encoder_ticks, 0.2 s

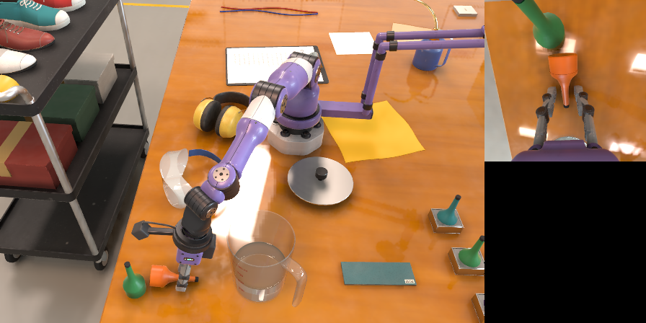R joints 18 68 40 23 61 -136, 453 -213 21, 9 -23 -97, -99 -12 -7, 31. Camera 874 -54 762, -71 -7 -70, -10 100 0
2257,2818,2500,2310,2747,502,31

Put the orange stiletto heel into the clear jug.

2255,2815,2507,2312,2742,503,31
